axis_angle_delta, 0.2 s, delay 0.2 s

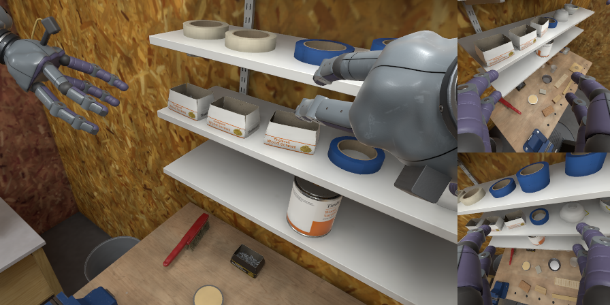R 451 -400 1661, 83 16 -53, 4 -97 -24, 151, tips 22 -87 176, 22 87 176, -22 87 176, -22 -87 176. L 492 98 1550, 42 -72 -55, -83 -55 9, 134, tips 22 78 178, 22 -75 178, -22 -75 178, -22 74 178. Camera 134 -375 1800, 74 39 -55, 48 -87 4

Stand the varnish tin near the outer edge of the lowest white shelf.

right position: 0.0 -0.1 0.0; rotation: 0.75 -0.37 0.55 0.1
left position: -1.0 -9.2 -3.9; rotation: 0.01 -0.37 0.93 15.5; gripper: 14.3; thumb: 0.0 0.3 -0.2; index: 0.0 -0.7 -0.2; middle: 0.0 -0.7 -0.2; ring: 0.0 0.7 -0.2
